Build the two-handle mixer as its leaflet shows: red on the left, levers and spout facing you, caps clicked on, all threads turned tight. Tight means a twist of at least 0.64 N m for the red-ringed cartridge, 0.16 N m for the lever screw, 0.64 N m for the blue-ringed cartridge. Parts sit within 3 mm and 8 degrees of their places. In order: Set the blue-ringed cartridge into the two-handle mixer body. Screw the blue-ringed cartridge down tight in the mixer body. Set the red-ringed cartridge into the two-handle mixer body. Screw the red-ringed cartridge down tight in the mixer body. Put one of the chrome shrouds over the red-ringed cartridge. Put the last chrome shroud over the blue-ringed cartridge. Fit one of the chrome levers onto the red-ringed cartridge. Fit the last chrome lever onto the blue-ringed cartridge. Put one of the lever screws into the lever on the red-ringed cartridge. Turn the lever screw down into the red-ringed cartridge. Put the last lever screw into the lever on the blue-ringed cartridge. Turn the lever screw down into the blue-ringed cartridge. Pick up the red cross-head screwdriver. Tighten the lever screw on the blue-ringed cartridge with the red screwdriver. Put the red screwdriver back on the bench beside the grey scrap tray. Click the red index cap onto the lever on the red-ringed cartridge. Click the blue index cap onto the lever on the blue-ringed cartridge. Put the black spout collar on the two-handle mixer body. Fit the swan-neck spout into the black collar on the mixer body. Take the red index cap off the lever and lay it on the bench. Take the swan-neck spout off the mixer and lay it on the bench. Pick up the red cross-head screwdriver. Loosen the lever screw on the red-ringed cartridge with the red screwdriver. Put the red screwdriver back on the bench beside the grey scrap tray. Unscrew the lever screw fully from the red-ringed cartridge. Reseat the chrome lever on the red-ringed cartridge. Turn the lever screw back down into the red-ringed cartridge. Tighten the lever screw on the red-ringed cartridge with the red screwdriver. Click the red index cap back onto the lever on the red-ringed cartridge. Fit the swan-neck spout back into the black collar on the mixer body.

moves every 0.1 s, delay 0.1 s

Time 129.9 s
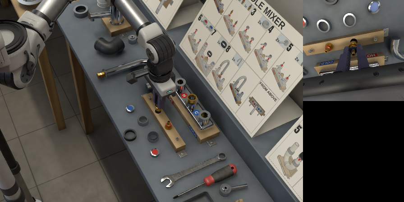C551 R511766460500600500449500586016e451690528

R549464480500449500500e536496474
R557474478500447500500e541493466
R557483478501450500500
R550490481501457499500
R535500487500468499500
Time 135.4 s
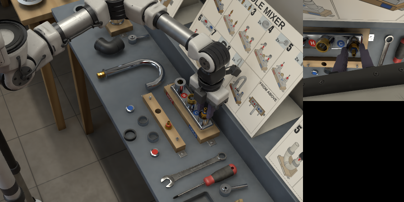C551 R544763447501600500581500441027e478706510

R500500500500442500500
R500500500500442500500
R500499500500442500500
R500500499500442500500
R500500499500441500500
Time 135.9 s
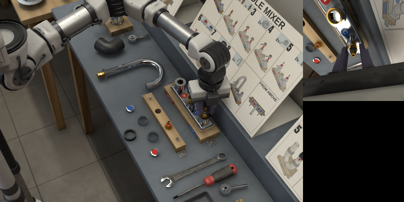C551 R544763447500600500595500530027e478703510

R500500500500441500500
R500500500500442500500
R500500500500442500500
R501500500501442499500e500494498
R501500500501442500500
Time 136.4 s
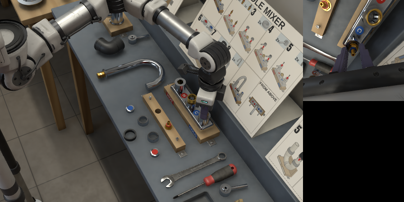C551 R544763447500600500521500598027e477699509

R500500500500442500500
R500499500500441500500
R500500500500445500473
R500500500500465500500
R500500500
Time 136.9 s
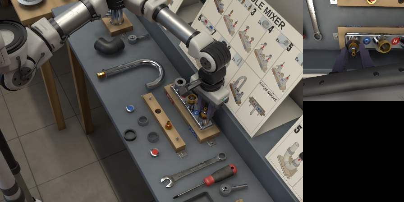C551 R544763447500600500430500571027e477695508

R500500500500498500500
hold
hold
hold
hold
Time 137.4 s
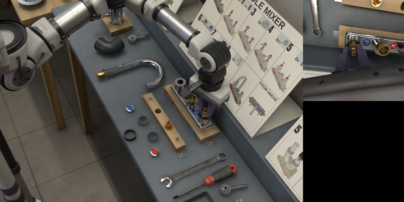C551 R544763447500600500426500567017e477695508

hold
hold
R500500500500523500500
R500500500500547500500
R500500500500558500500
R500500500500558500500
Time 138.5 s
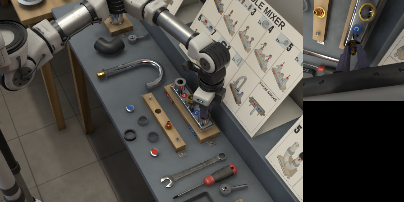C551 R544763447501600500560500580016e477700509

R499500502500558501500
R499500502500559501500
R500500502500559500500
R500500502500558500500
R500500503500558500500
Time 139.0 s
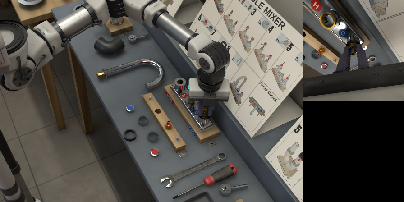C551 R544763447501600500599499487016e478704510

R500500503500558500500
R501500503501558500500
R501500503501558500500
R502500502500559500500
R502500502500559500500
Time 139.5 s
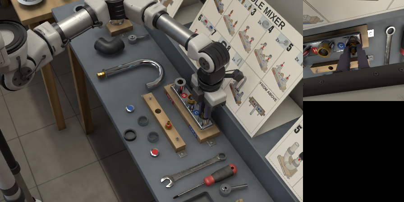C551 R544763447500600499539499408016e478706510

R502500502500554500511
R502500502500535499500
hold
hold
hold
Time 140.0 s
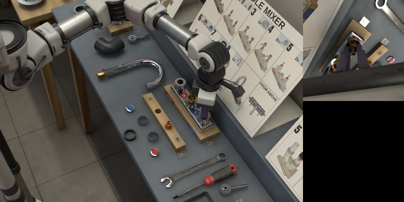C551 R544763447500600499477499403021e478708510

hold
R500500500501496500500
R500500500501476500500
R500500500500454500500
R499500500500442500500
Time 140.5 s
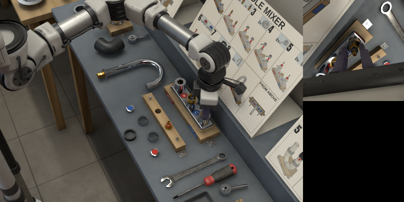C551 R544763447500600500510500400027e478707510

R499500500500439500500e500499500
R500500499500439500500
R500500500500439500500
R500500500500439500500
R500500500500439500500
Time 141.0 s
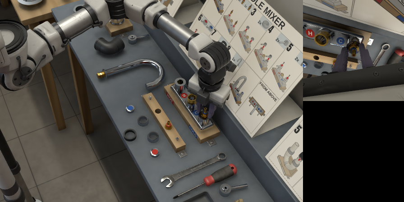C551 R544763447500600500588500453027e478706510

R500500499500439500500
R500500499500439500500
R500500500501440500500
R500500500501440500500e499497500
R500500500500439499500
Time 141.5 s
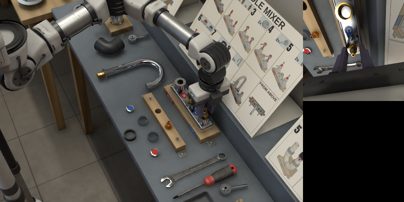C551 R544763447500600500576500565027e478702509

R500500500500439499500
R500500500500439500500
R500500499500439500500
R501500500500439500500
R501499500500440500500
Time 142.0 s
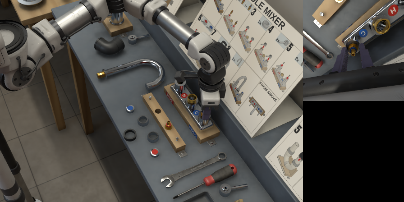C551 R544763447500600500488500599027e477699509

R500500500500440500500
R500500500501439500500
R500500500501439500500
R500500500500439500500e499492498
R500500500500439500500
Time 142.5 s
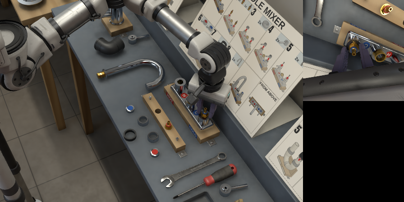C551 R544763447500600500407500535027e477693507

R500500501500443500473
R500500500500464500500
R500500500500486500500
R500500500
hold
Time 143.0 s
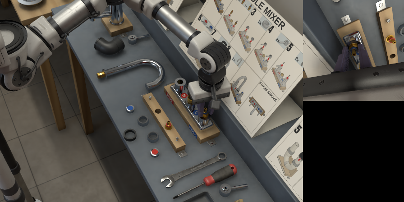C551 R544763447500600500404500471017e476690506

hold
hold
hold
R501500501500524499500
R501500500500548499500
R501500500500560500500
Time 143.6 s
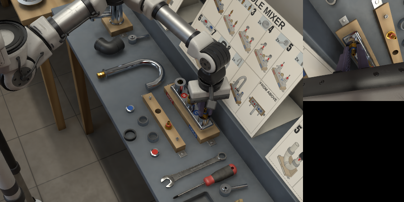C551 R544763447500600500400500493016e476691507

R501500500500561500500
R501500500500561500500
R501500500500561500500
R501500500499561500500
R500500500499560500500
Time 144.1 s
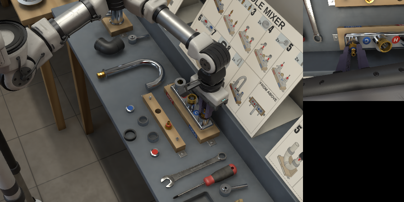C551 R544763447500600500457500590016e477697508

R500500500499560500500
R500500500500561500500
R500500501500561500500
R500500501500561500500
R500500501500560500500
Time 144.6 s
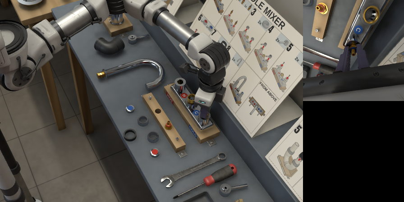C551 R544763447500600500551500586016e477700509

R500500501500560501500
R500500501500561501500
R500500501500561500500
R500500502500561500500
R500500502500560501500
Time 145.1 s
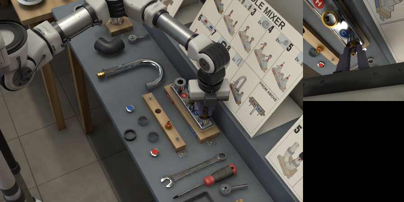C551 R544763447501600500600499495016e478704510

R500500502500560501500
R501500502500560500500
R501500502500561500500
R501500502500561500500
R501500502500560500500
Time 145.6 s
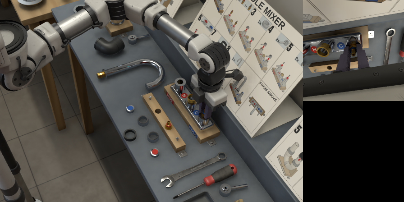C551 R544764447500600500542500409016e478707510

R501500502500556500511
R501500502500536500500
R501500502500515500500
hold
R500500500500496500500
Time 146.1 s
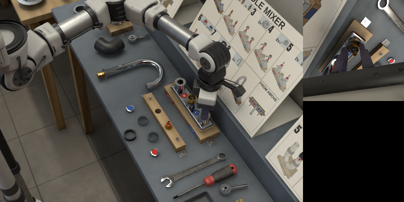C551 R544764448500600500478500402027e478708510

R500500499500476499500
R500500499501455499500
R500500500501444500500
R500500500500442500500e500500500
R499500500500442500500
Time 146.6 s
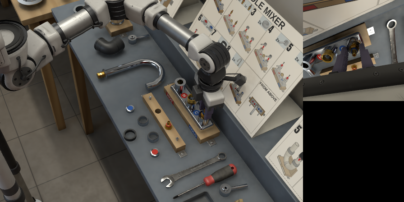C551 R544764447500600500540500408027e478706510

R499500500500442500500
R500500500500441500500
R500500499500441500500
R500500499500442500500
R500500499500442499500
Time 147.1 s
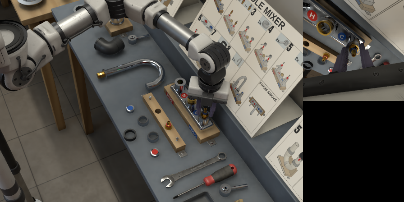C551 R544764447500600500599500489027e478705510

R500500500500442499500
R500500500500442500500
R500500500500442500500
R500500500500441500500e500496499
R500500500500441500500
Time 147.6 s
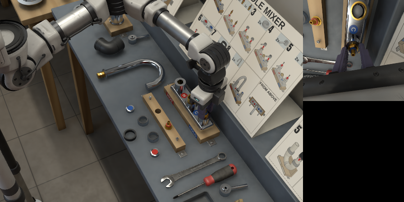C551 R544764447500600500560500580027e477701509

R501500500500442500500
R501500500500442500500
R500500500500442500500
R500499500501442500500
R500499500501445500473e500494498
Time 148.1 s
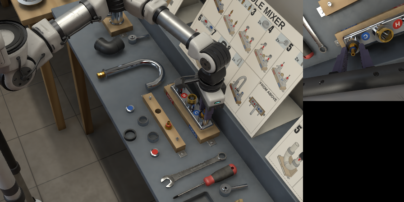C551 R544764447500600500460500592027e477698509

R500500500500465500500
R500500500500486500500
R500500500
hold
hold
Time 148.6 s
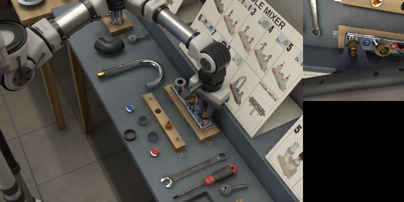C551 R544764447500600500426500567016e477696508

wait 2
R500500499500522500500
R500500499500544500500
R500500500500554500500
R499500500499554500500
R499500500499554500500
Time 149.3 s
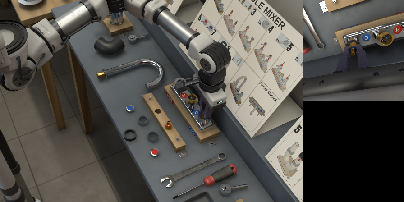C551 R544764447500600500467500594016e477698509

R499500500500554500500
R499500500500554500500
R499500501500554501500
R499500501500554501500
R499500502500554500500
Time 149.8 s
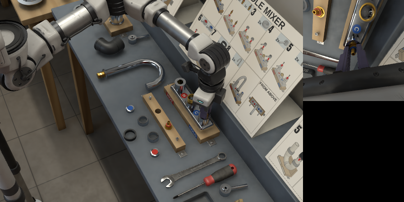C551 R544764447500600500559500581016e478702509

R499500502500555500500
R499501502500555501500
R500501502500554501500
R500501503500554500500
R500504503500555500500
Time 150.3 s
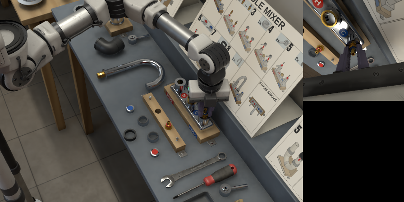C551 R544764447500600499600500496016e478705510

R501508503501556500500
R501512503501557500500
R501516503501557500500
R501519503500557501500
R502521503500556501500
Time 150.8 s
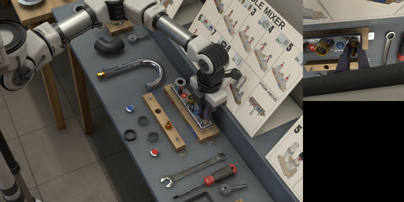C551 R544764447501600500549499413016e478707510

R502522502501546501500
R502522502501536501500
R502522502501531501500
R502521502500528501500
R502521502500519501500
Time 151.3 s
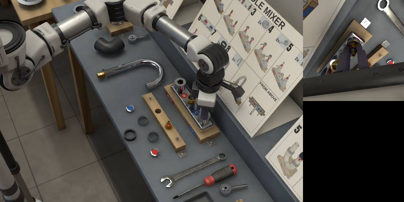C551 R544765447501600500476500403016e478709510

R501520502500509501500
R501510502
R501500502
R501498502
hold
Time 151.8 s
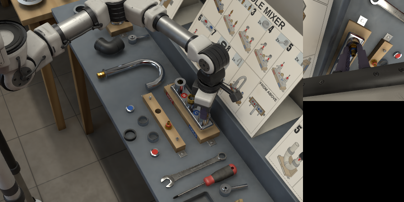C551 R544764447500600500460500408017e478708510

hold
R501498501500500500514
hold
hold
hold
hold
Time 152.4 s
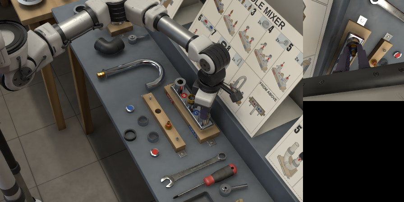C551 R544764447500600499460499409019e478708510

R500500501
R500492500
R499477500500498500500
R485474498501486500504
R461487496501467500500
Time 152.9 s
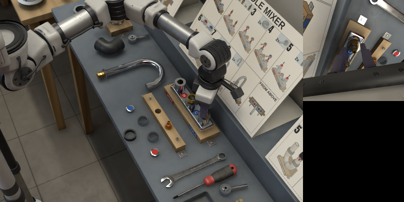C551 R544760447500600499460500408031e478706510

R445502495500454500500
R442512495500451500500
R453518496500457500500e482503517
R471522497500470501500
R487519499500482501500
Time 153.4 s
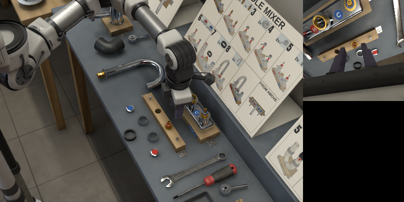C551 R521760445501600500530500404035e468702519

R496510500
hold
hold
R500510500499500500500
R501520499499499500500
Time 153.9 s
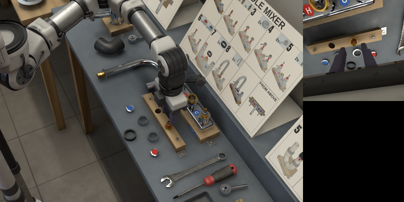C551 R517765445500600500544500410035e467704520

R501522499
R500518500
R500516500
R500515500
R500510500
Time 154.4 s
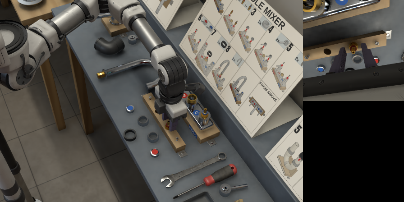C551 R517774445500600499545500411035e467709521

hold
hold
R500499500500500500464
hold
hold
hold
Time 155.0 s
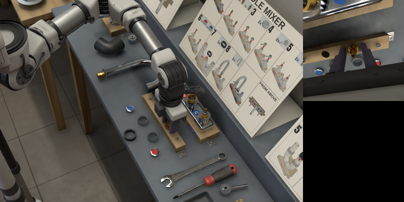C551 R517776445500600499545500411035e468710521

hold
hold
hold
hold
R500495500
R500488500
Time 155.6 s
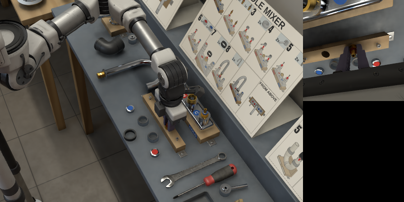C551 R517776445500600500545500411016e468710521

R500479500500496500500
R500474501500489500500
R501477506500473500500
R503483510500457500500
R504487513500449500500
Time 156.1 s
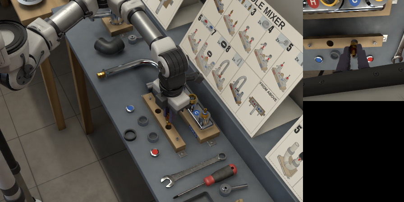C551 R518766446500600499567500426016e466704521

R504488514501448500500
R504489515501448500500
R504490515500447500500e490489505
R504490515500447499500e490491505
R504490515500447499500e490488504
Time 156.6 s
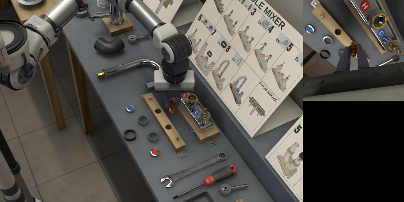C551 R520760454500600500599500511016e462697523

R504490515500447500500
R505490516500447500500
R504491516500448500500
R504491516501448500500
R504491516500447500500
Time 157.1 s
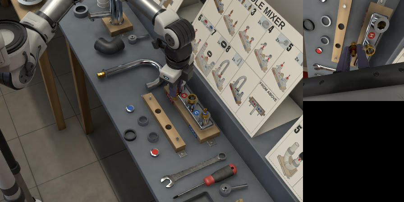C551 R522755462500600499549500587016e457690524

R505491515500447500500e494499503
R505491516500447500500e494504505
R504492516501447500500e494496502
R504492517501447500500e494499503
R505493517501448500500e496502503
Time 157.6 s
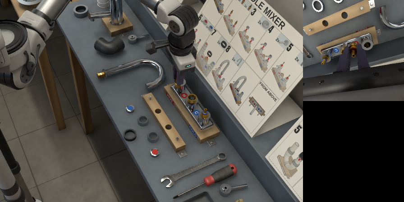C551 R525751470500600500457500590016e453687526

R505496517500448500500
R505497517500447500500e495498502
R504502516500447500500e496505504
R504508514500448500500e497504503
R503512509501454500500e498499501
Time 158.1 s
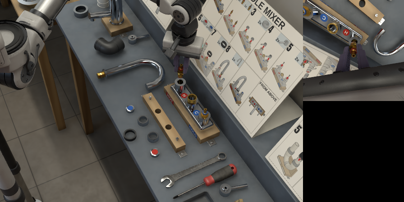C551 R527750479500600499402500518016e450688527

R501513505501462500500
R500509501500477500500
R500504500500491500500
hold
hold
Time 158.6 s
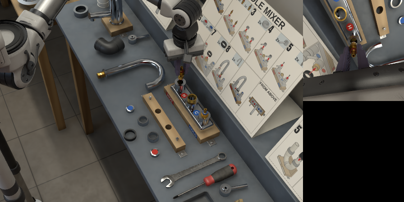C551 R528754481500600500404500472016e450687527

R500507500
R500515500
R500517500
R500513500
R500511500
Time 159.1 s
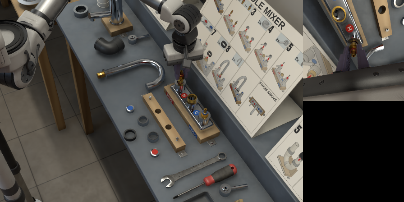C551 R528759481500600500404500473016e450689528

R500511500
R500507500
hold
hold
R501501501500523500500
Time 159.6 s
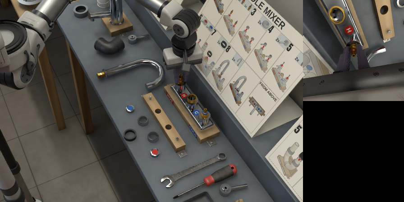C551 R527763480500600500404500473016e451691528

R501501501500546500500
R501501501500558500500
R501501501499559500500
R501501501499559500500
R501501501500559500500
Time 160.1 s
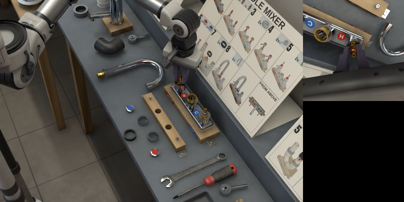C551 R527763480500600500415500553016e451695529

R501501501500559500500
R501501500499559500500
R501500500499559500500
R501500500499560500500
R501500500499560499500
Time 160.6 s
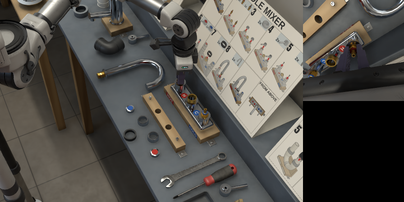C551 R527763481500600500503500600016e451700530

R501500500499559500500
R501500500499559500500
R501500500499559500500
R500500500499559500500
R500500500499559500500
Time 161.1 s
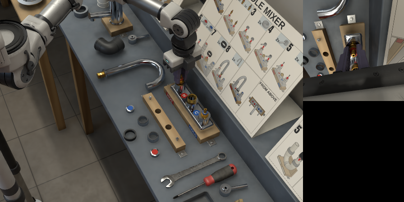C551 R527763481500600500589500546016e451704531

R500500500499559500500
R500500500499559500500
R500499500499559500500
R500499500499558500500
R500499500500558500500
